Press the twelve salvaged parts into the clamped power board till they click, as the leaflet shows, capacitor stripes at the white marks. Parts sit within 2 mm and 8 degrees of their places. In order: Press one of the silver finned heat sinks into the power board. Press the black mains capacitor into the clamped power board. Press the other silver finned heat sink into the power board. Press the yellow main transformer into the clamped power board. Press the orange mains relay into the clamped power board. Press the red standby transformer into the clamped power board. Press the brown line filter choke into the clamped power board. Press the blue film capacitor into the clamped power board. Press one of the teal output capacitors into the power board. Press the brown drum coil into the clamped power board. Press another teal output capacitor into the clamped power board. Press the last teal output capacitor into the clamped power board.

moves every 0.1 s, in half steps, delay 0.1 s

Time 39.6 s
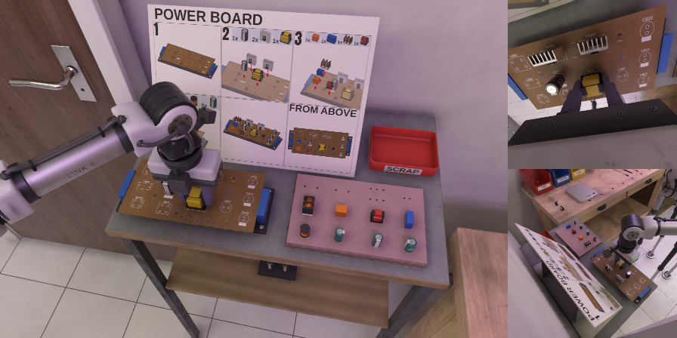C553 R462655352500600501598500480037e395597293

R500508500
R500512500
R500518500
R500522500
R500522500
R500520500
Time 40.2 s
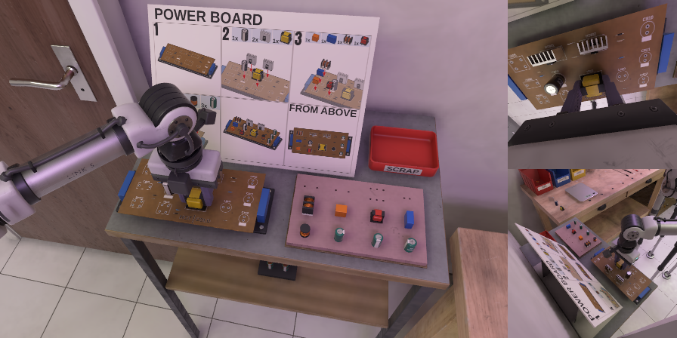C553 R462656352500600501598500480037e395597293

R500508500
R500498500
R500496500
hold
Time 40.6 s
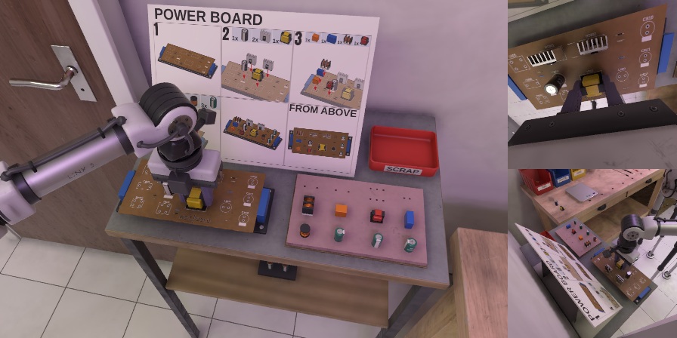C553 R462656352500600501598500480037e395598293

hold
R500496500500500500510
R500498500500500500509
hold
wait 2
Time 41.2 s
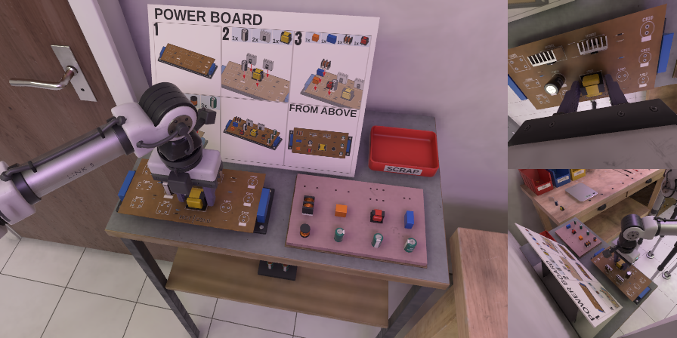C553 R462655352500600501598500480046e395598293

hold
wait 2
R500488500e503488499
R500474500e502480497
R503450499e505474499
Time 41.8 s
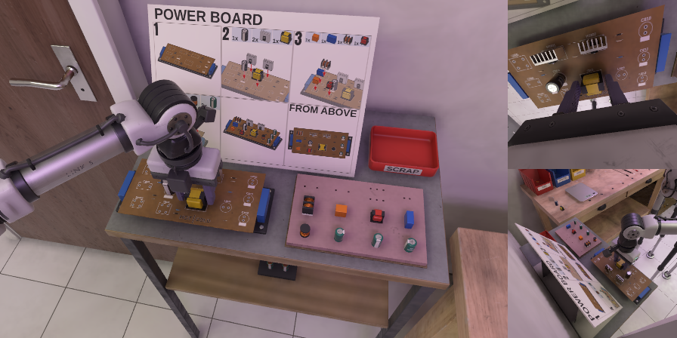C553 R462654352500600501598500480046e395597293

R513432498500500500488e512466503
R549444496e531470523
R585470494e549480543
R603492493e560486551
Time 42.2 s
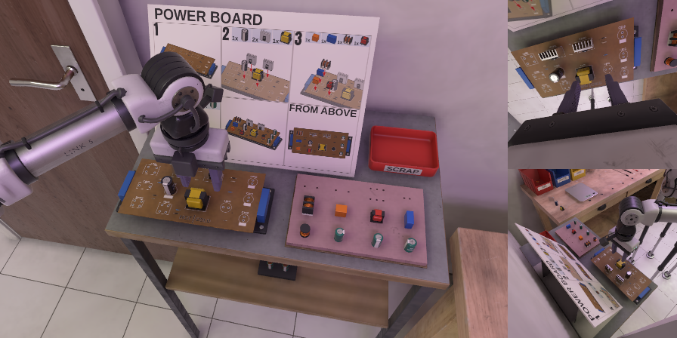C553 R470642351500600501598500480044e398590294

R607504491e565492552
R606512490e568498551
R606514490e573500549
R607514491e575502546
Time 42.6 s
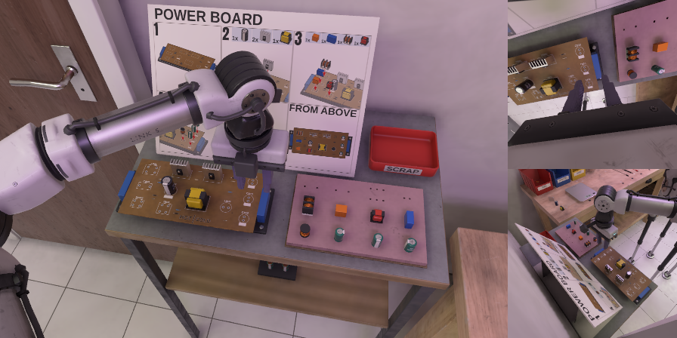C553 R493643349500600501598500480034e412588306

R607514491e582502543
R607518491e584506539
R602524492e584510535
R586534492e572516528
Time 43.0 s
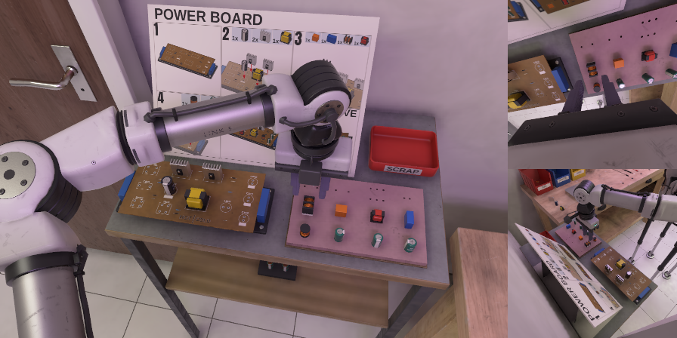C553 R516647348500600500598500480034e430589315

R566542494e557522522
R539540497e534518513
R515530497498500499500
R504514500
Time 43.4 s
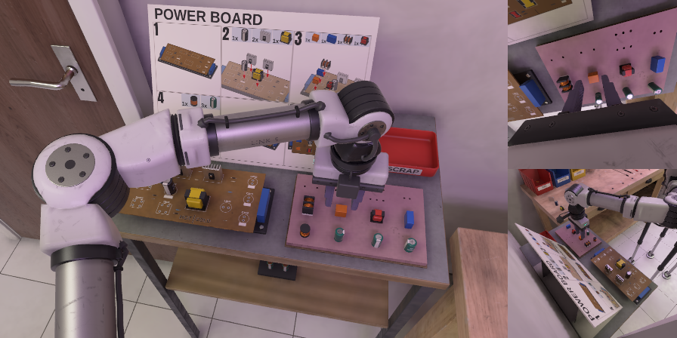C553 R529655347500600500598500480034e443592320

hold
hold
hold
R500510500
R500518500
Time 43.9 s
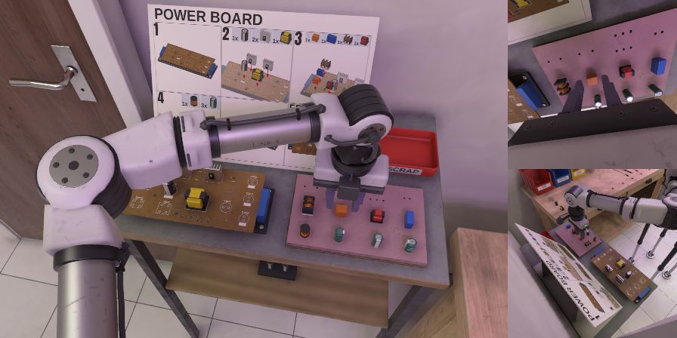C553 R529656347500600500598500480034e443594320

R500522500
R500520500500500500475
R500514500
R500508500
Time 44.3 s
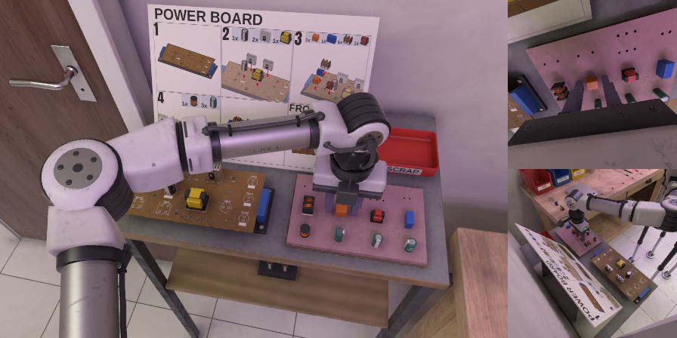C553 R529660347500600500598500480034e443596321

hold
hold
hold
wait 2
R500488500
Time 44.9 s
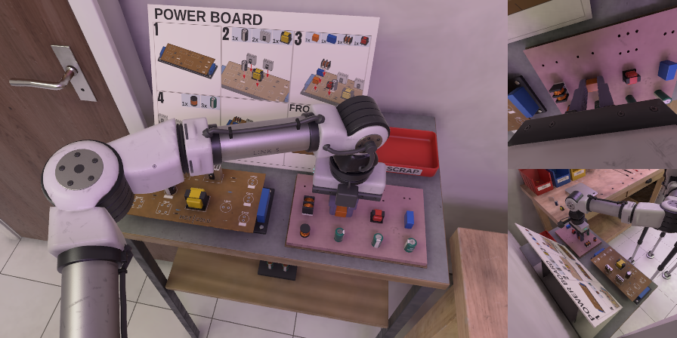C553 R529661347500600500598500480019e443597321

R497472501
R486448501e487470490
R468432502e472460484
R438436503
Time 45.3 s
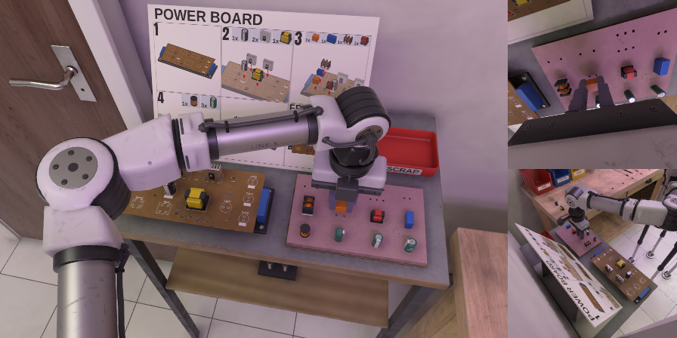C553 R528655347500600500598500480019e442593320

R411454506
R395474509e414486464
R389488507
R388494506
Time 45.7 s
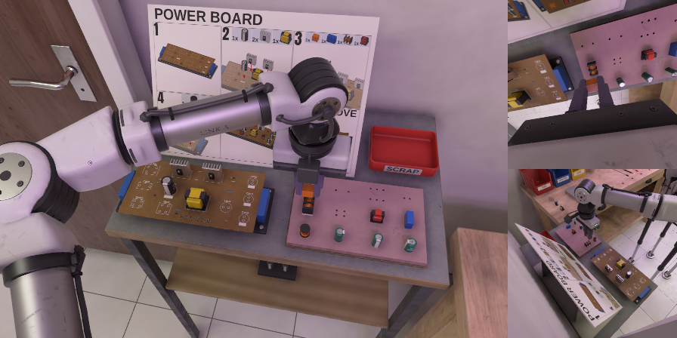C553 R510645348501600500598499480019e427588314

R389496507
R389496507e423502449
R389496507e430498445
R389496507e434502443
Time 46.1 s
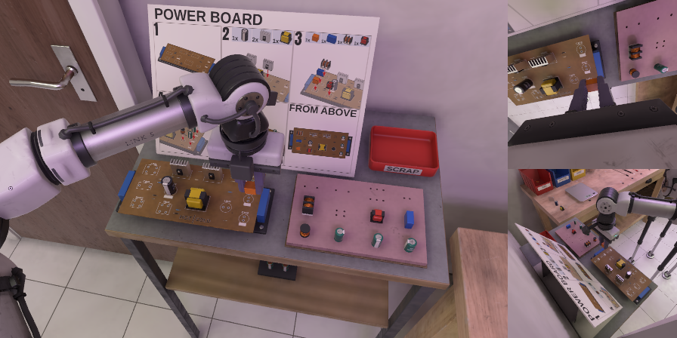C553 R485644349501600500598499480019e408589303

R389498507e438508443
R389498507e446510446
R389496507e450508443
R389500507e454508443
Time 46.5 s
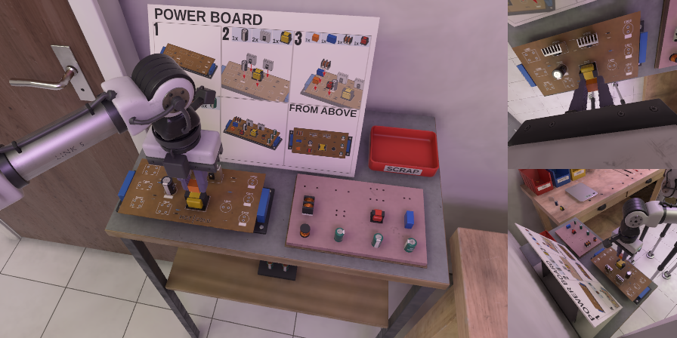C553 R461643351501600500598499480019e395591291

R391508508e460512449
R406524506e469520461
R430540505e476524470
R461540503
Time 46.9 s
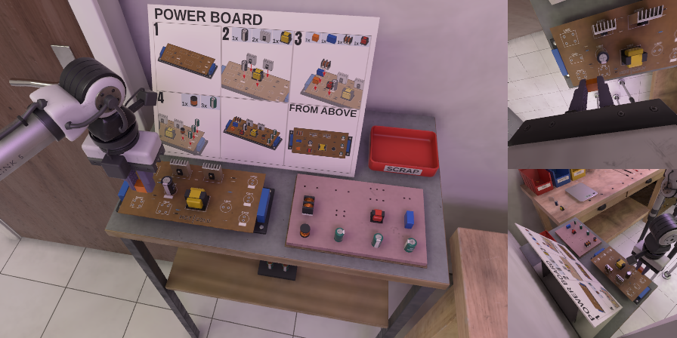C553 R438645352501600500598499480019e386594280

R487532502
R500518500
hold
hold
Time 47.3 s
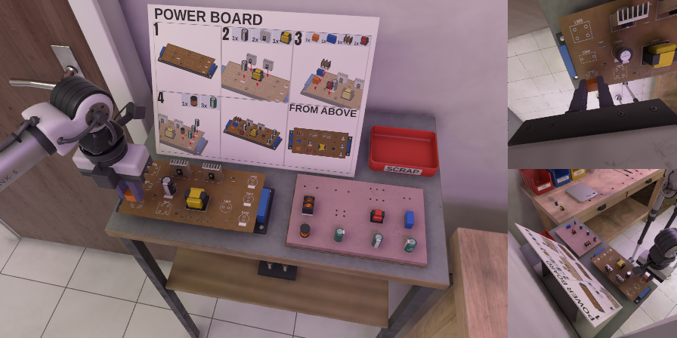C553 R433652352500600500598500480019e384598278

hold
R502510501
R502518501
R502518501
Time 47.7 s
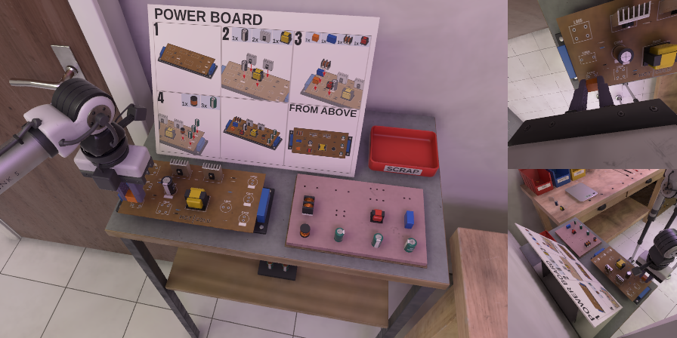C553 R433653353500600500598500480019e384598278

R500512500
R500512500
R498510499
R500506500
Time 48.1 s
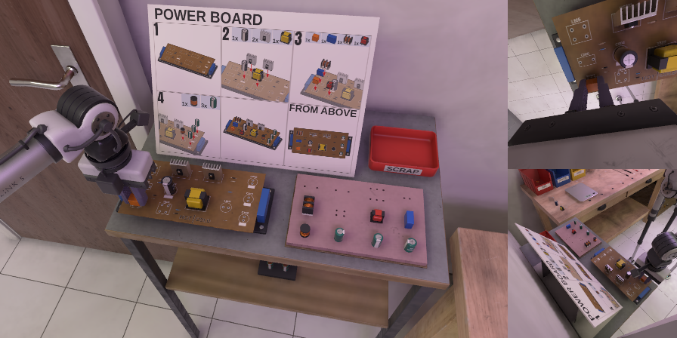C553 R433656353500600500598500480019e384600278

R500502500
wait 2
R500508500
R500514500
R500518500
R500522500
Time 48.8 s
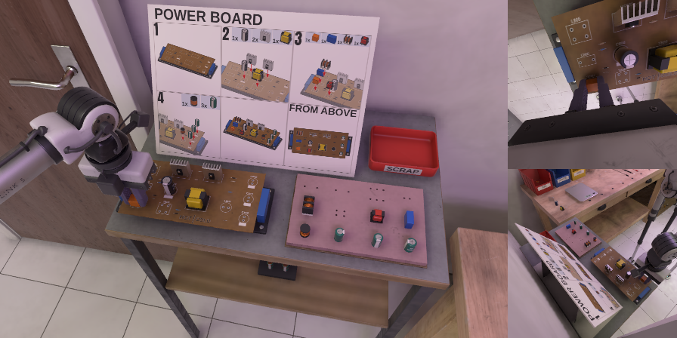C553 R433656353500600500598500480019e384600278

hold
hold
R500508500
R500498500e499494497
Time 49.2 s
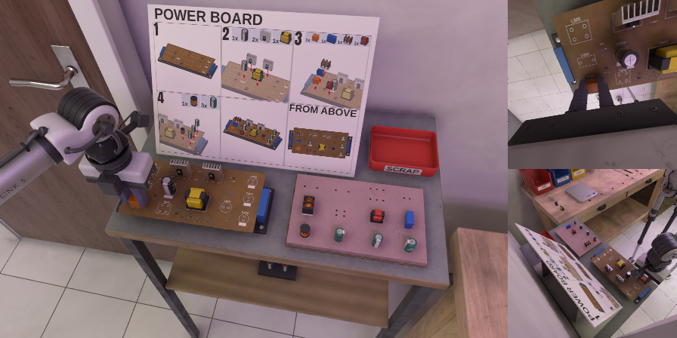C553 R433657353500600500598500480019e384601278

R500496500e501488498
Re502492501
hold
hold
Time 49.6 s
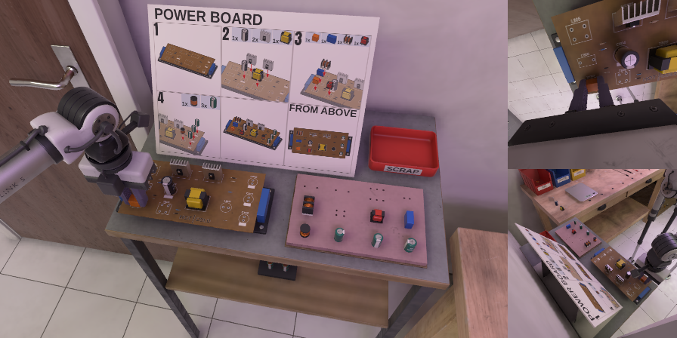C553 R433657353500600500598500480019e384600278

R500496500500500500510
R500498500500500500509
hold
hold
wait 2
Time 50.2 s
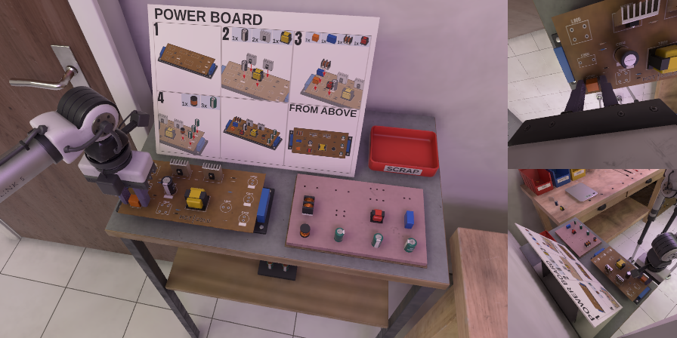C553 R433656353500600500598500480028e384599278

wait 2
R500490500
R503476499
R507454500
R520440498500500500508
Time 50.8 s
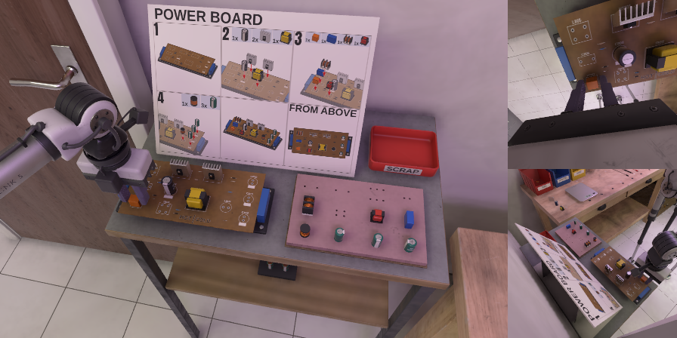C553 R433654353500600500598500480028e384598278

R551450495e518472520
R586470492e530472536
R602490492e536482546
R605498491e540490551
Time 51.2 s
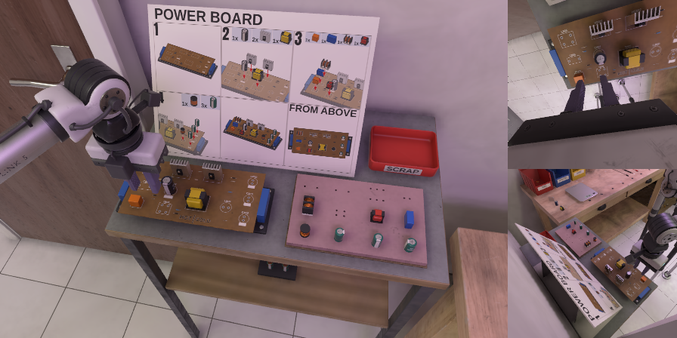C553 R444644352500600500598500480036e388592283

R603502490e544490551
R603504490e549490551
R605504491
R605504491
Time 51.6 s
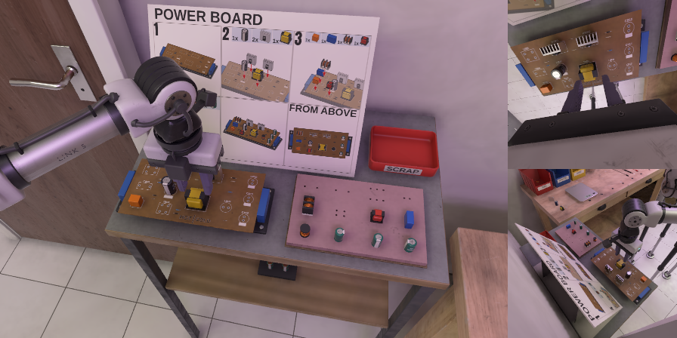C553 R467644350500600500598500480036e398590294

R605504491e562496552
R603504490e567490548
R603504490
R605504491
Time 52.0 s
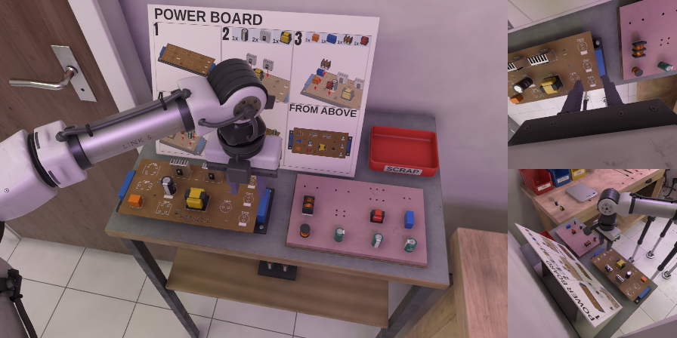C553 R490645348500600500598500480036e412589305

R605504491e580498542
R605504491e583496537
R603504490e585498533
R603506490e587504530
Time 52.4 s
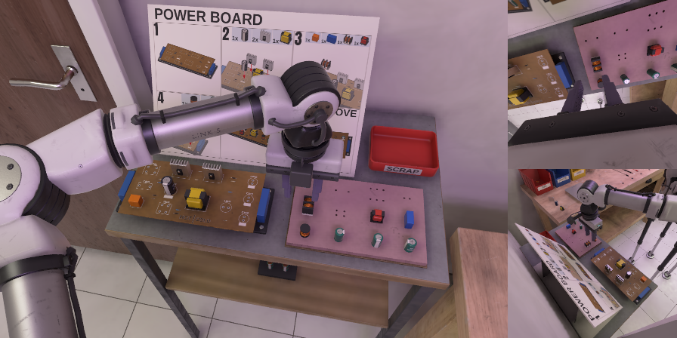C553 R513646346500600500598500480036e429588315

R602510492e590506524
R599516493e590510520
R586526492e579516516
R564538493e558520511
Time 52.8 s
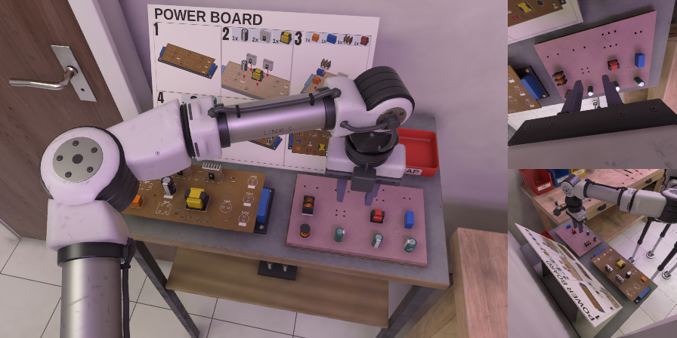C553 R535648344500600499598500480036e449590320

R536538498
R514528499
hold
R500504500
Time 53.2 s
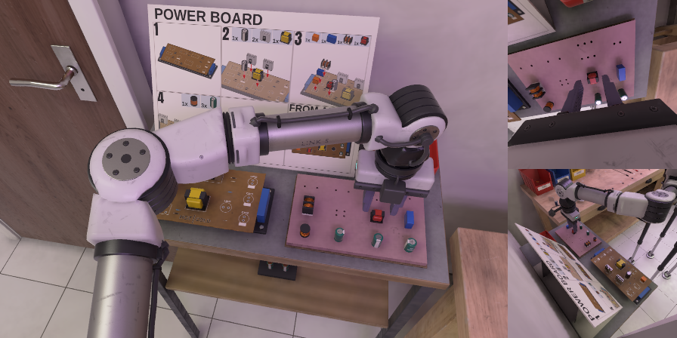C553 R545655344500600499598500481036e458594322

hold
hold
R500510500
R500518500
